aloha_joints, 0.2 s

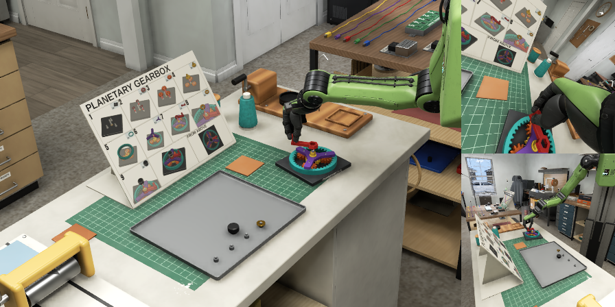R joints 4 32 86 -69 59, 476 -459 93, 0 -2 -100, 57 -82 2, 3, tips 15 38 124, 24 56 125, 7 57 125, -10 43 56. Torso joints 907. Base. Camera 203 1201 1060, 23 -83 -52, -97 -23 -6
[0.072, 0.564, 1.506, -1.211, 1.022, 0.03, 0.015, 0.038, 0.124, 0.024, 0.056, 0.125, 0.007, 0.057, 0.125, -0.010, 0.043, 0.056, 0.907, 0.000, 0.000, 0.000]

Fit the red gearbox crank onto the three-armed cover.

[0.076, 0.562, 1.502, -1.215, 1.016, 0.00, 0.016, 0.049, 0.121, 0.022, 0.050, 0.123, 0.006, 0.050, 0.122, -0.010, 0.043, 0.056, 0.907, 0.000, 0.000, 0.000]
